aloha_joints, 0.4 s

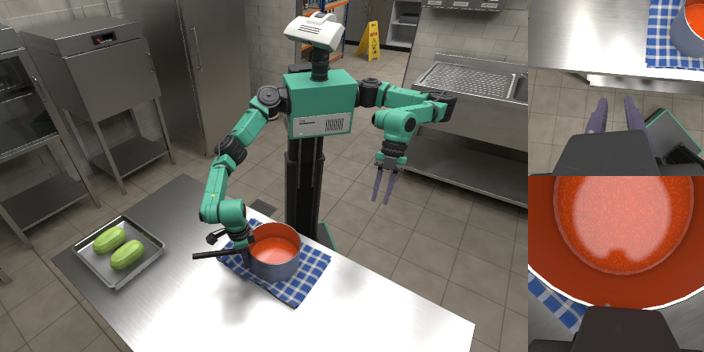R joints 57 44 -41 46 -118 91 77, 532 -346 30, -1 9 -100, 100 8 0, 18. L joints 92 49 -82 119 80 -77 37, 510 73 213, 35 -24 -91, -57 -82 0, 22. Torso joints 838. Camera 1131 -336 831, -79 8 -61, 13 99 -4
[1.597, 0.849, -1.439, 2.083, 1.395, -1.340, 0.651, 0.28, 0.989, 0.764, -0.716, 0.797, -2.067, 1.586, 1.348, 0.22, 0.838]

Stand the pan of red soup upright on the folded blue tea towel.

[1.597, 0.847, -1.439, 2.079, 1.395, -1.339, 0.649, 0.28, 0.992, 0.757, -0.715, 0.779, -2.067, 1.582, 1.338, 0.56, 0.839]
